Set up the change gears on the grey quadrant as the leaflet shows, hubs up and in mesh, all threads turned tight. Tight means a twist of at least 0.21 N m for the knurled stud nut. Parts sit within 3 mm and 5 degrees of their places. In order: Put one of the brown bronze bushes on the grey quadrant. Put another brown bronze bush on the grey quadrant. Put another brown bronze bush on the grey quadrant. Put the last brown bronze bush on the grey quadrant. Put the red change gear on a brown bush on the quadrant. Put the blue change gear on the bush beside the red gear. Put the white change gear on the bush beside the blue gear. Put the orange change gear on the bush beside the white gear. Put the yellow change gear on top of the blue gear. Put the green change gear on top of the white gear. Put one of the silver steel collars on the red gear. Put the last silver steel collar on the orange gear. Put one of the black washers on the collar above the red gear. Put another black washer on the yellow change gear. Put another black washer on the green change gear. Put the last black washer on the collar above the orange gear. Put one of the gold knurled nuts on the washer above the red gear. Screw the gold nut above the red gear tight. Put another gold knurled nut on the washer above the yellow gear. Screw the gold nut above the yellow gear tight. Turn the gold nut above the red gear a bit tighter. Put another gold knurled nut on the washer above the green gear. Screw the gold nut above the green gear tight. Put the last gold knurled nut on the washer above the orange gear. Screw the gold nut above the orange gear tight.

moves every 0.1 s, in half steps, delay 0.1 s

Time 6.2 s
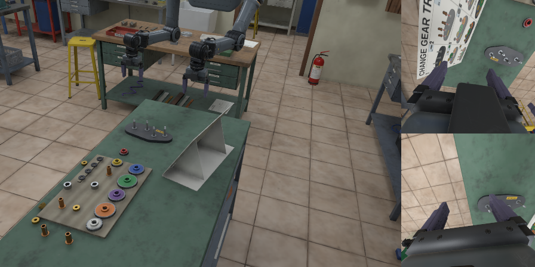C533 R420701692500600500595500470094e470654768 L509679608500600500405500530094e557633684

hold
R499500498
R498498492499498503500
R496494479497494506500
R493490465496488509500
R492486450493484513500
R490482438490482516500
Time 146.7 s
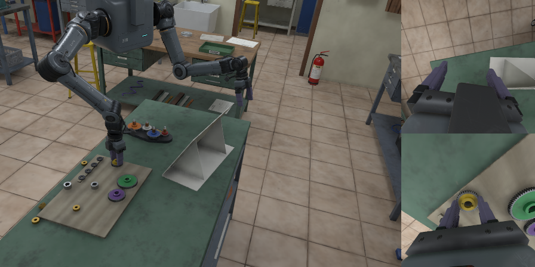C533 R420755565500600500569500428043e371631548 L580707650527594479438500422094e491687703

hold
R500500500500500500461
hold
R500500500
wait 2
R500476500
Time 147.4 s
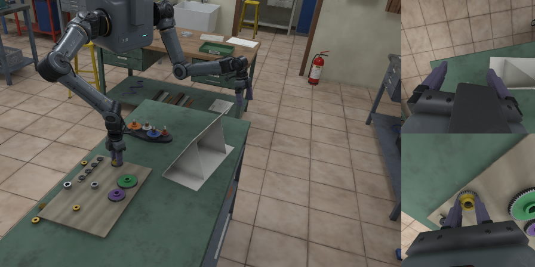C533 R420755565500600500569500428031e371631548 L580707650527594479438500422094e491687703

R500448500500502500500
R503420503500508500500
R508404509500516500500
R517424526500540500500
R525458541500564500500
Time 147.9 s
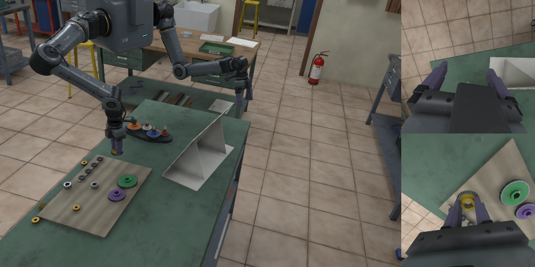C533 R421736567500600500561500421031e364624548 L580707650527594479438500422094e491687702

R528482549499572501500e541506493
R528494549500574500500e549510496
R530498548500576500500e549512496
R530500548500576500500
R530500548500574500500
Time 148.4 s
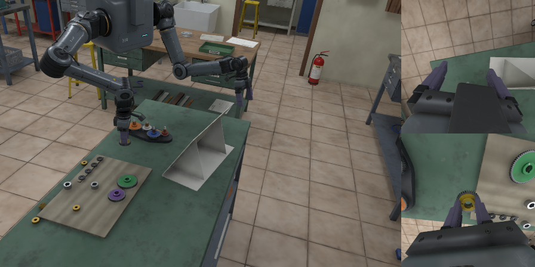C533 R429733580500600499496499400031e374626547 L580707650527594479438500422094e491687703

R527500548500574500500
R530498548500574500500
R528498549501574499500
R530498548500576500500e550520507
R530500548500576500500e557518511
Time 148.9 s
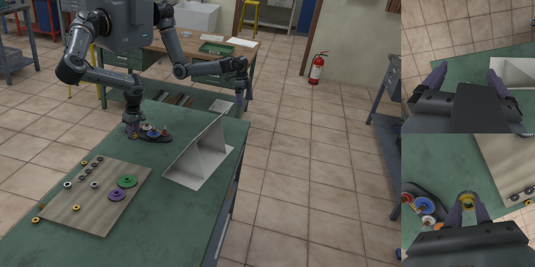C533 R437733594500600500431500427031e387632548 L580707650527594479438500422094e491687703

R530500548500574500500e555520514
R528498549500576500500e550524516
R527498548500576500500e556516518
R528500547500574500500e565502518
R531498546500574500500e568498520
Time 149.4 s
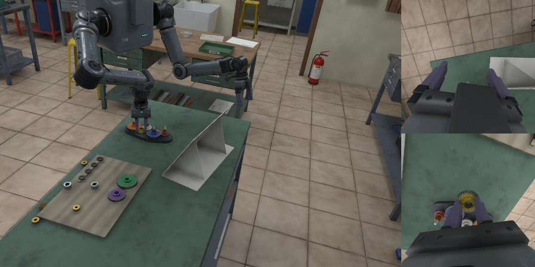C533 R445733607500600500400500491031e402637552 L580707650527594479438500422094e491687703

R530498548500576500500e567498525
R528498549500576500500e565498529
R527498548500574500500e563494529
R527498542500568500500e553500528
R523500537500562500500e551490527
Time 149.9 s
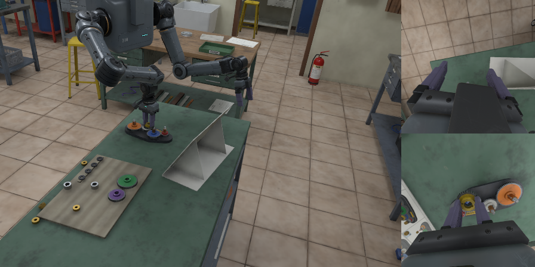C533 R453733621500600500419500558031e421637559 L580707650527594479438500422094e491687703

R517500532501550499500e541488523
R516498525501538499500
R511498518501528501500
R506498514500520500500
R505498510500514500500e512500511
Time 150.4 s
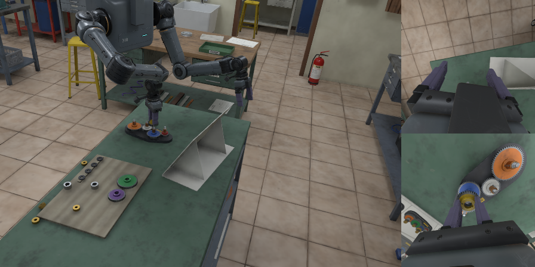C533 R457733628500600501447500585031e430637565 L580707650527594479438500422094e491687703

R503500505500510500500e512490505
hold
hold
hold
hold
R500502500
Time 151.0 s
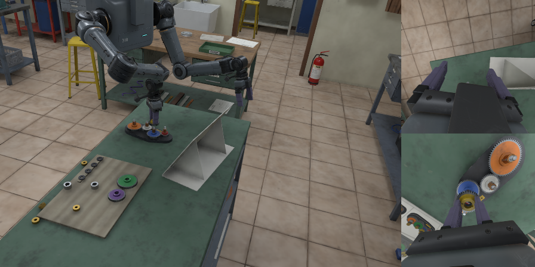C533 R458733629500600500452500588031e432636566 L580707650527594479438500422094e491687703

R499506499
R499510499
R500510500
R500510500
R500510500
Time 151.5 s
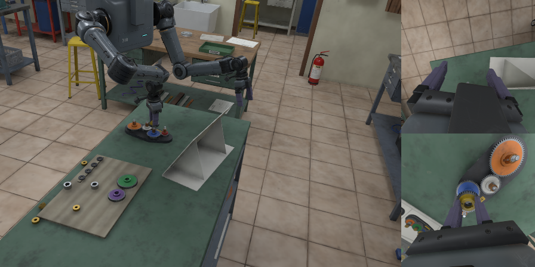C533 R458736629500600500452500588031e432637566 L580707650527594479438500422094e491687703

R500510500
R500510500
R500510500
R500510500
R500508500
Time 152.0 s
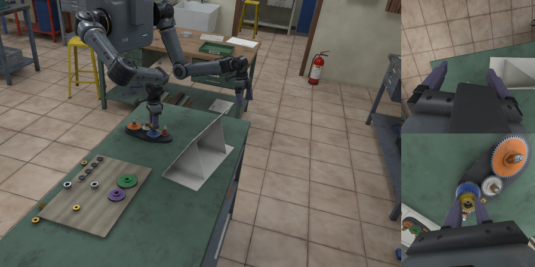C533 R457739629500600500452500588031e431639567 L580707650527594479438500422094e491687703

R500508500
R500510500
R500510500
R500510500
R500510500
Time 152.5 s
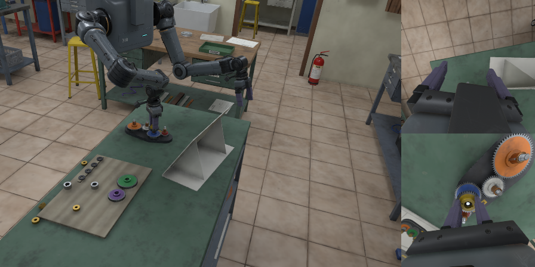C533 R457742629500600500452500588031e431641567 L580707650527594479438500422094e491687703

R500510500
R500510500
R500510500
R500510500
R500510500
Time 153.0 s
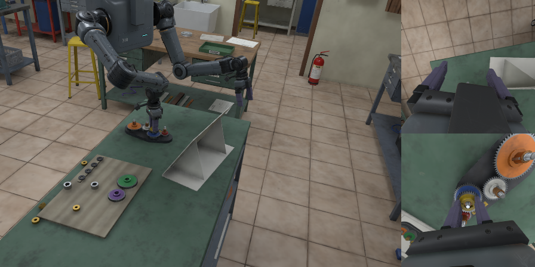C533 R457745629500600500452500588031e431643568 L580707650527594479438500422094e491687703

R500510500
R500508500
R500502500499500501500
hold
hold
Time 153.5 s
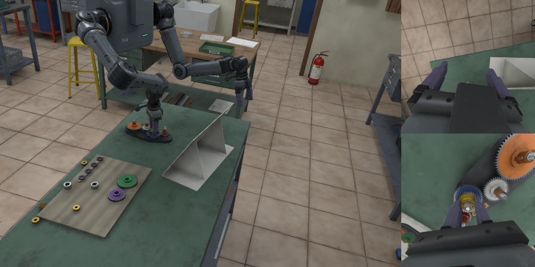C533 R457746629500600500452500588031e431644568 L580707650527594479438500422094e491687703

R500498500
hold
hold
hold
R500500500500500500512
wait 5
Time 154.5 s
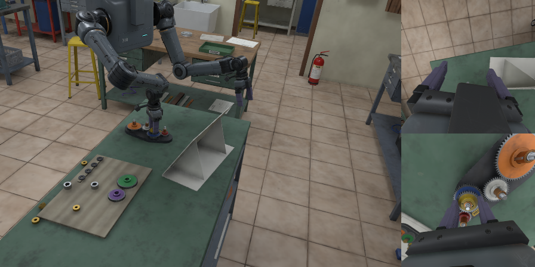C533 R457746629500600500452500588043e431644569 L580707650527594479438500422094e491687703

hold
R500482500
R498458496
R494448465500498500500
R486450429500494500500
R480466399500492500500
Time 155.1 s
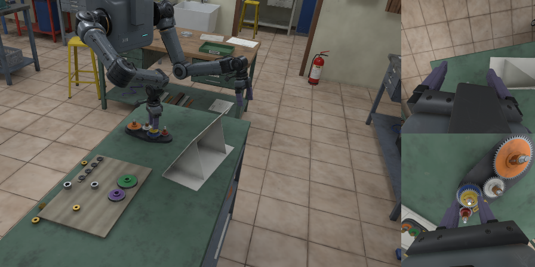C533 R457739626500600500452500587043e429639565 L580707650527594479438500422094e491687703

R475488384501490501500e410454439
R473500377501490501500
R474500373500490500500
R474500373500490500500
R474500375500490500500e418472478
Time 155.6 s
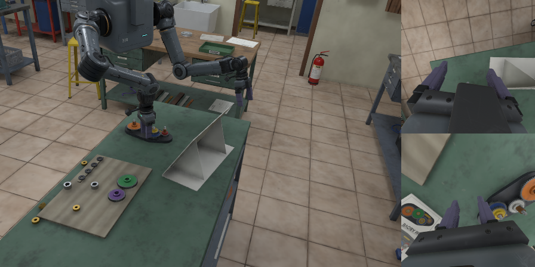C533 R450735594500600500444500583043e404628550 L580707650527594479438500422094e491687702

R476500374499490499500e430474486
R476500374500490500500e437476489
R474500375500490500500e452482494
R474500375499490501500e460484497
R476504382499492499500e472490499
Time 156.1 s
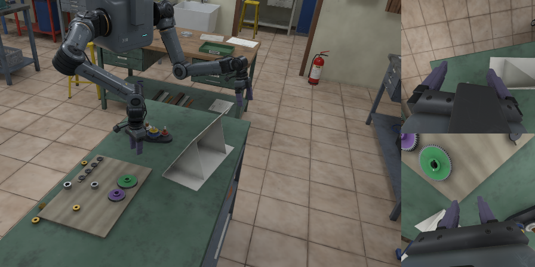C533 R443735559500600501436499577043e385621546 L580707650527594479438500422094e491687703

R478510392499492499500
R483524420
R490540454500496500500
R496544480
R498536493
